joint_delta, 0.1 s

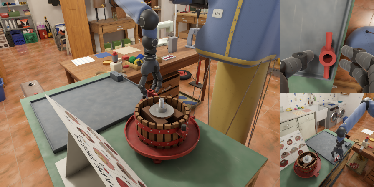R joints 104 32 -118 128 -67 -3 -6, 568 -122 43, 1 -1 -100, -99 -15 0, 54, tips 0 -39 177, 15 37 178, -15 38 178. Torso joints 727. Base. Camera 1109 562 520, -50 -72 -49, -81 59 -4

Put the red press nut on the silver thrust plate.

R501500500501500500500492t500504500i500496500m500496500 B500500500
